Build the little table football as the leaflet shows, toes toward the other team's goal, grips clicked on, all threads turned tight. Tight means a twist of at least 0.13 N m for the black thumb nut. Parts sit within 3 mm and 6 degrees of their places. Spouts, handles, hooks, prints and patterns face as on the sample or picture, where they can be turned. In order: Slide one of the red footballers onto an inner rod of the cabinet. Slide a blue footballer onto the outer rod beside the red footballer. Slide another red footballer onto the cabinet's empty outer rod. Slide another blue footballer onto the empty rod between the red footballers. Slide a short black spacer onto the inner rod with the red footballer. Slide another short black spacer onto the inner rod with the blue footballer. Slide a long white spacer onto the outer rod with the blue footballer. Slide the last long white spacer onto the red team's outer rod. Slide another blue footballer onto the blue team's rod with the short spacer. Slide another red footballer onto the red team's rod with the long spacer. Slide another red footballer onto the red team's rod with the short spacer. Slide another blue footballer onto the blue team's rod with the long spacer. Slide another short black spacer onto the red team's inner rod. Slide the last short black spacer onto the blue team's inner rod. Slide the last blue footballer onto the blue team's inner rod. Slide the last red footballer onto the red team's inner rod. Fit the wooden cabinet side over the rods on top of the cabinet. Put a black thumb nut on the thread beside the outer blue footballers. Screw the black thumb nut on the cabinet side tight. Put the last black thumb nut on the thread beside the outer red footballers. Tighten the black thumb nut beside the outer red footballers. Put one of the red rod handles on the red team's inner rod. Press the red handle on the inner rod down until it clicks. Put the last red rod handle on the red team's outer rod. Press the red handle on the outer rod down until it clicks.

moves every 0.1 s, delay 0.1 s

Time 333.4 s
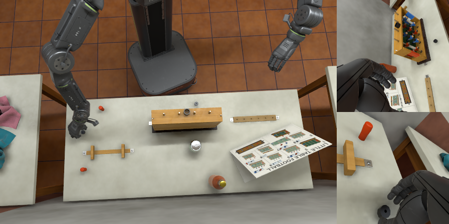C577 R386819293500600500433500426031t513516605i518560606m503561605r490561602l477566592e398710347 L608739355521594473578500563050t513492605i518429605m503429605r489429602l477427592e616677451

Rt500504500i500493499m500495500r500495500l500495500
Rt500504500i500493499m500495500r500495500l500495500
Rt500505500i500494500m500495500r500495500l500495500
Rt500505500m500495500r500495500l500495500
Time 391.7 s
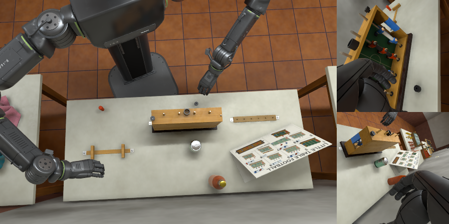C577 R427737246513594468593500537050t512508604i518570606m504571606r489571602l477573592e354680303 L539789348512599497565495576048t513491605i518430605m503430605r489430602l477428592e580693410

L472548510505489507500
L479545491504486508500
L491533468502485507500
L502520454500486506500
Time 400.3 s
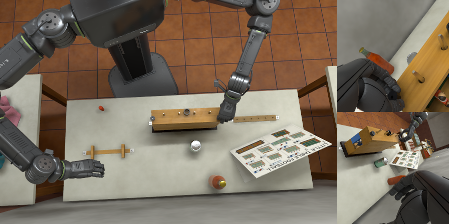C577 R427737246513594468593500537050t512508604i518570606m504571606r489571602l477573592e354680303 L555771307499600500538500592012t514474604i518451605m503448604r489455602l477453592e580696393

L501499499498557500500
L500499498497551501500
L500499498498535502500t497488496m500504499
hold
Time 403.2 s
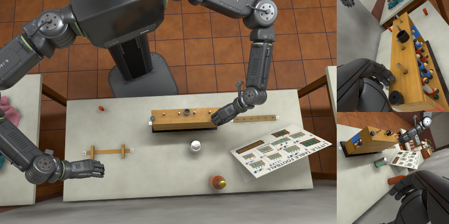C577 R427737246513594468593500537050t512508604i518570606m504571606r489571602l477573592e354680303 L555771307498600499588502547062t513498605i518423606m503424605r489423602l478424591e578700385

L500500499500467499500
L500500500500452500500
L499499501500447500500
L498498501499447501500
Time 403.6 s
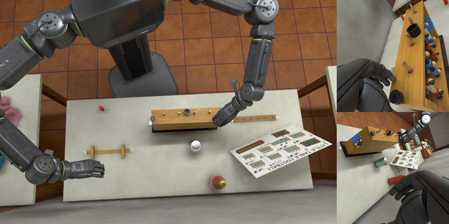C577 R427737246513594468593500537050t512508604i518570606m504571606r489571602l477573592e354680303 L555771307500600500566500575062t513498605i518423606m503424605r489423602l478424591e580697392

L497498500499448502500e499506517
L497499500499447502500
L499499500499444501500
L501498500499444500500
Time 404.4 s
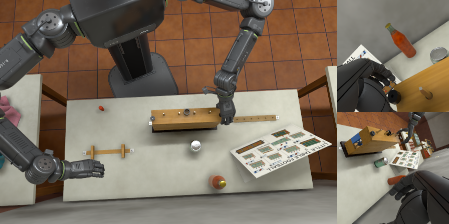C577 R427738246513594468593500537050t512508604i518570606m504571606r489571602l477573592e354680303 L555770307499600499471501596062t513498605i518423606m503424605r489423602l478424591e578705397

L499499510
L498499510
L497499510500500499500
L497500509
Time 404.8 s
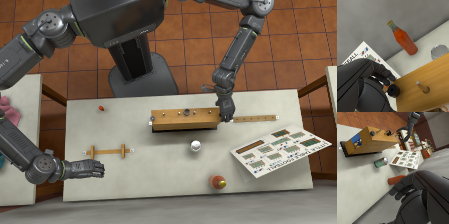C577 R427737246513594468593500537050t512508604i518570606m504571606r489571602l477573592e354680303 L554770311499600499469501595062t513498605i518423606m503424605r489423602l478424591e578704399

L493500507
L488500503
L485500500
L483499498
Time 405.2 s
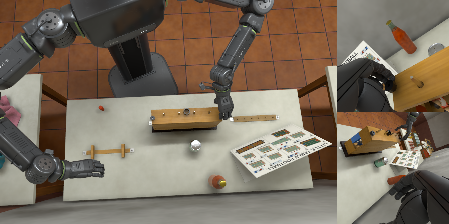C577 R427737246513594468593500537050t512508604i518570606m504571606r489571602l477573592e354680303 L552770312500600499469501595063t513498605i518423606m503422605r489423602l478424591e578704400

L483499499
L484499501
L486500506
L488500511r502504501
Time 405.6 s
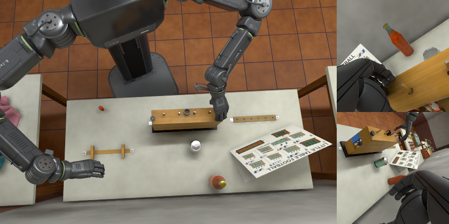C577 R427738245512594468593500537050t512508604i518570606m504571606r489571602l477573592e354680303 L547770311500600499469501595062t513498605i518423606m503423605r488419601l478424591e577707398

L494500515r502506501
L501500516501500500500r501507501
L508500514r499507501
L514500511
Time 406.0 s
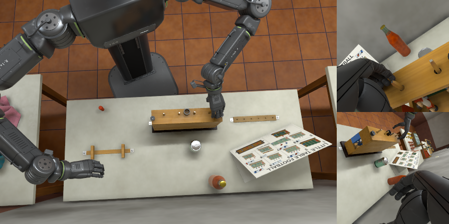C577 R427738246513594468593500537050t512508604i518570606m504571606r489571602l477573592e354680303 L544770315500600499469501595062t513498605i518423606m503424605r492423602l478424591e577706401

L517501508r498502500
L518501507r498499500
L518501506m499499500r498497500
L520501506m498496500r499497500
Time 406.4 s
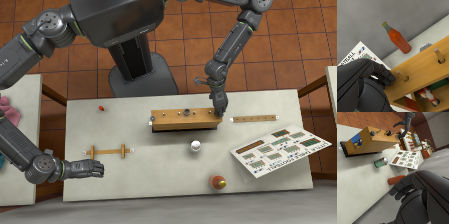C577 R427737246513594468593500537050t512508604i518570606m504571606r489571602l477573592e354680303 L548770318500600499470501595061t513498605i518423606m506426605r490427602l478424591e578704403

L521502503m498493500r500497500
L519502499m497491500
L515501494m497493500
L511500490i499494499m499498500
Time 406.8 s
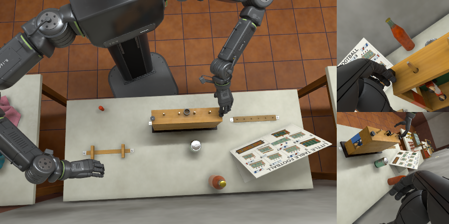C577 R427737246513594468593500537050t512508604i518570606m504571606r489571602l477573592e354680303 L554770319500600500469500595060t513498605i519429606m504423605r490424603l477423591e579701406

L504500486i499490499m501502500
L498500485i500487499
L491500486i501484499
L485500488i502484498
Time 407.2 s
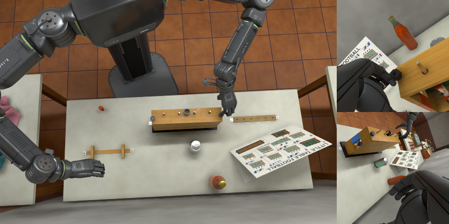C577 R427737246512594468593501537050t512508604i518570606m504571606r489571602l477573592e354680303 L557771316500600500468500595060t513498605i514428606m503423605r490423603l477423591e578703403

L481499492i503492498
L482498495i503499500
L484499497i501505501
L484500497i500507502m501503500
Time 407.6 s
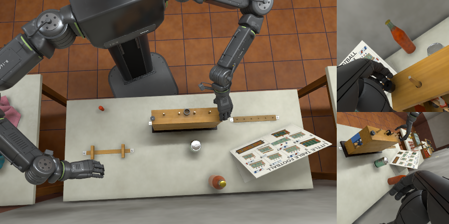C577 R427738245513594468593500537050t512508604i518570606m504571606r489571602l477573592e354680303 L552771312500600500469500595067t513498605i517416604m503421605r490423603l477423591e578705400

L484500499i500506501
L484500502
L487499508
L491499512r501505500
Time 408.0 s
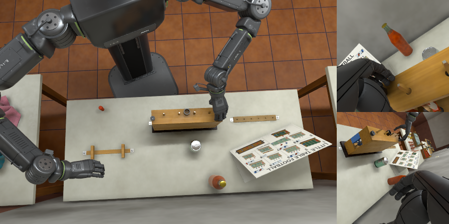C577 R427738245512594468593500537050t512508604i518570606m504571606r489571602l477573592e354680303 L546771312500600500469500595062t513498605i518423605m504424605r489419602l477423591e576708398

L498500515
L504500515r499506500
L510500513
L515500510r498504500
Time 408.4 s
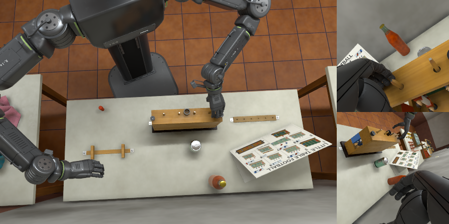C577 R427737246513594468593500537050t512508604i518570606m504571606r489571602l477573592e354680303 L544770316500600500470500595062t513498605i518423605m504424605r492424602l477423591e577706401

L518500508
L518501506r498498500
L519501506m498498500r498497500
L520501505m498495501r499497500
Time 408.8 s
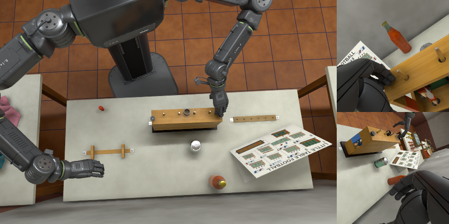C577 R427737246513594468593500537050t512508604i518570606m504571606r489571602l477573592e354680303 L549770318500600499470501595060t513498605i518423605m506429605r490426602l477423591e578703404

L521502502500499500500m498492501r500497500
L518502498m497492501
L514501492m497494500
L509501488i499492500m499500500
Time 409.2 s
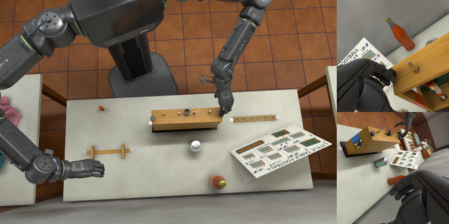C577 R427737246513594468593500537050t512508604i518570606m504571606r489571602l477573592e354680303 L555770319500600499469501595059t513498605i518431606m503422606r489423602l477423591e579701406

L501501485i499489499
L495501485i500485499m501502500e499506485
L488500487i501483498
L484499490i503488498
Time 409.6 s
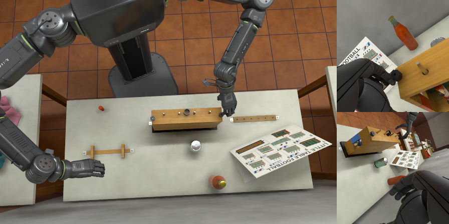C577 R427737246512594468593501537050t512508604i518570606m504571606r489571602l477573592e354680303 L557771316500600499468501595060t513498605i514428606m503422606r489423602l477423591e578703404

Li503496499m501501500
Li502504501
Li501507502
hold
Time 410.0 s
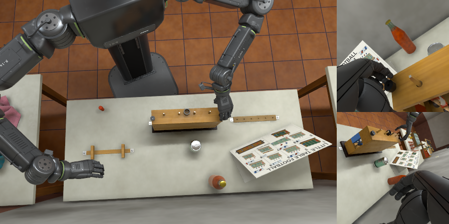C577 R427737246513594468593500537050t512508604i518570606m504571606r489571602l477573592e353680303 L552771313500600499469501595066t513498605i518418604m503421606r489423602l477423591e578704400

hold
Li500502500m501504499
L497499501
L495499500
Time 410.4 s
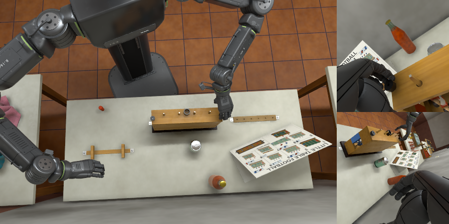C577 R427738245512594468593500537050t512508604i518570606m504571606r489571602l477573592e354680303 L553771313500600499469501595064t513498605i518422606m503421605r489423602l477423591e578704400

L493499499m500504500
L492499499
L491499499m501505500
L491500499m501506500
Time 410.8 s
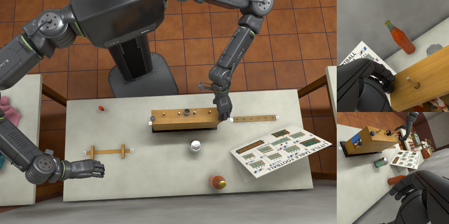C577 R427737246512594468593500537050t512508604i518570606m504571606r489571602l477573592e354680303 L551771312500600499469501595063t513498605i518423605m503421605r489423602l477423591e578705400

L492500499
L492500499
L492500500r501502500
L492499501
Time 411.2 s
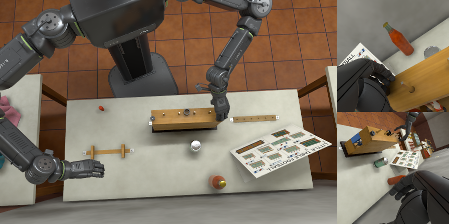C577 R427737246513594468593500537050t512508604i518570606m504571606r489571602l477573592e354680303 L548771311500600499469501595061t513498605i518424605m504426605r489421602l477423591e577707398

L492499502m500498500
L492499503m499497500r501504501
L493500504r501505501
L495500506
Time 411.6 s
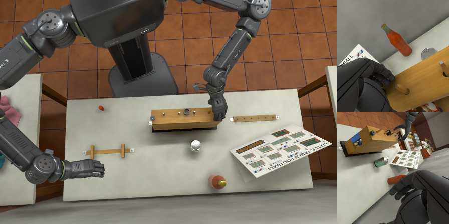C577 R427738246513594468593500537050t512508604i518570606m504571606r489571602l477573592e354680303 L546771311500600499469501595061t513498605i518424605m503425605r490420602l477423591e577708397

L496500507m500499500r500506500
L497499508
L498500508
L500500509
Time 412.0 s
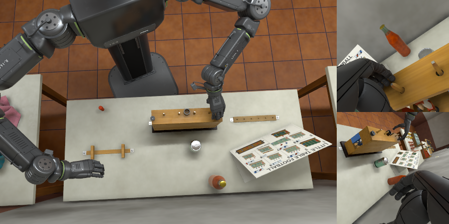C577 R427738245513594468593500537050t512508604i518570606m504571606r489571602l477573592e354680303 L544771313500600499469501595062t513498605i518424605m503424605r491423602l477423591e577708399

L502500509
L503499509r498503501
L505499507
L507500506
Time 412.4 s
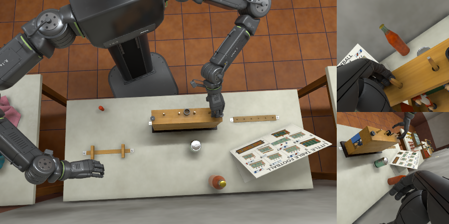C577 R427737246513594468593500537050t512508604i518570606m504571606r489571602l477573592e354680303 L544771316500600499469501595062t513498605i518424605m503424605r490427602l477423591e577706401

L508500504r498498500
L508500504r498497500
L509500504r498495499
L509501503r498494499
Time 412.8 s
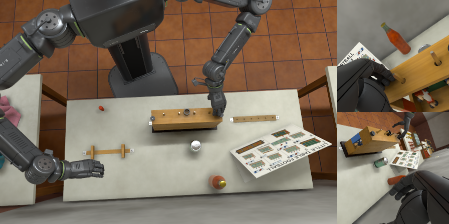C577 R427738246513594468593500537050t512508604i518570606m504571606r489571602l477573592e354680303 L546771317501600499469501595062t513498605i518424605m503424605r489428603l477423591e577705402

L509501503r499494499
L510501503r499494500
L511501503
L512501503r500495500
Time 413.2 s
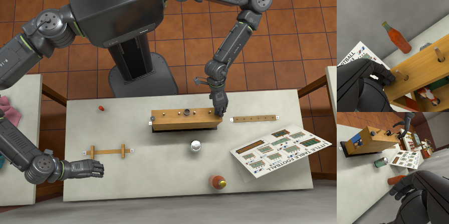C577 R426738246513594468593500537050t512508604i518570606m504571606r489571602l477573592e354680303 L548771318500600499470501595061t513498605i518424605m507425605r488424602l477423591e578704404

L500501500m496497501
Lm495495501r501497500
Lr501499500
Lm495495500
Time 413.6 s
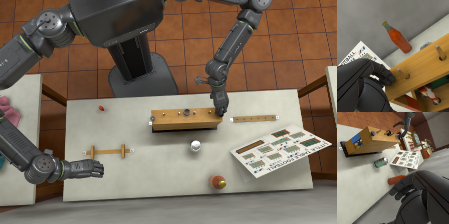C577 R427737246513594468593500537050t512508604i518570606m504571606r489571602l477573592e354680303 L548770318501600499470501595060t513498605i518424606m506426605r487421602l477423591e578704403

Lm495494500
Lm494494500r503499499
L501501501m494494500
L499502503501499501500m494494500r503499500
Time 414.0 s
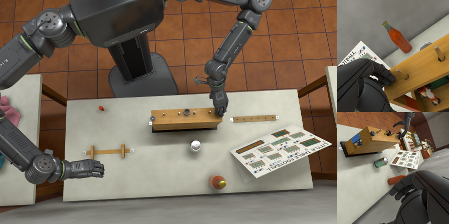C577 R427737246513594468593500537050t512508604i518570606m504571606r489571602l477573592e354680303 L548770318501600499469501595061t513498605i518424606m505425605r487423602l477423591e578704403

L498502505502499501500m494493500r504498500
hold
Lr503499500
L502501502r500501500
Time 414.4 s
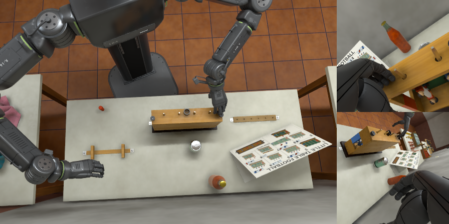C577 R427738245513594468593500537050t512508604i518570606m504571606r489571602l477573592e354680303 L546771319500600500469500595063t513498605i518424606m502420605r491421602l477423591e578705403

Lm497499500r499502500
Lm498500500
L502500501t500498500i500502500m500501500r499503500l500502501
L502493501t500492500i500508500m501507500r499508500l500508501
L503486500t500489500i500511500m501512500r500512500l500512501
L505486495t499489500i500511500m501512500r500512500l499511500
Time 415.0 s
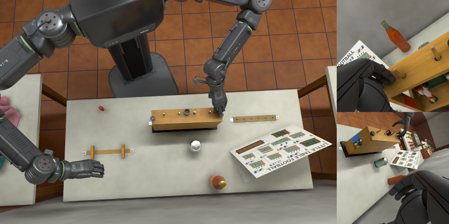C577 R427738245513594468593500537050t512508604i518570606m504571606r489571602l477573592e354680303 L547770319500600501469499595055t513494605i518429606m502424605r489428602l477428592e578704404

L508490489t500490500i500505500m501512500r500505500l499503499
L510496484t500497500i500505500m501505500r500505500l500503500
L512499482t500497500m500506500
L513500482t500496499i500504499m500502499
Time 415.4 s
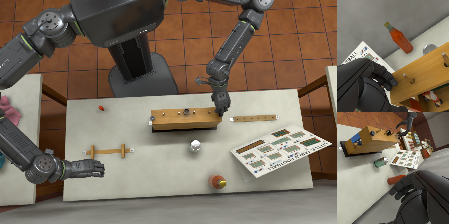C577 R427737246513594468593500537050t512508604i518570606m504571606r489571602l477573592e354680303 L549767316500600501469499595035t513484605i518437606m503437606r489436602l477435592e578703402

L513499482t501482496i499510498m500506499l500501500
L513500483t500497500i500502500m500501500
L512501483t500503501i500498501
L508508488
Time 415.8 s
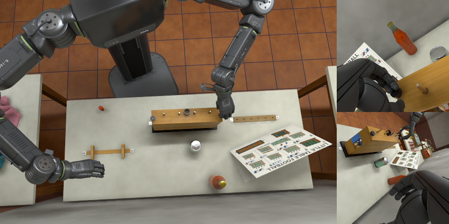C577 R427737246513594468593500537050t512508604i518570606m504571606r489571602l477573592e354680303 L554767309500600501469499595020t513475603i517444605m503441605r490439602l477438592e578705398

L504514494
L501514499
hold
hold
